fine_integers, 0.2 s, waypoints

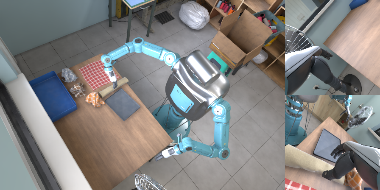R 442 -461 85, 0 0 -100, 22 98 0, 60, tips 15 9 124, 21 84 125, 4 84 126. L 492 230 105, 7 -2 -100, -96 25 -7, 96, tips 15 12 123, 21 -106 124, 5 -106 126. Base. Camera 948 261 1505, -39 -31 -87, -78 61 13
44181,-46127,8527,-3454,-31186,2,5952,1510,948,12439,2130,8401,12512,383,8398,12562,49236,23007,10453,-18887,24492,-897,9600,1487,1188,12289,2140,-10564,12426,461,-10633,12560,0,0,0

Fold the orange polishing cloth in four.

44948,-45612,9327,-5486,-30894,-2,5969,1520,913,12440,2126,8423,12512,386,8420,12566,49231,23011,10458,-18886,24489,-895,9600,1565,1220,12266,2134,-10579,12431,458,-10613,12562,-13,-1,1
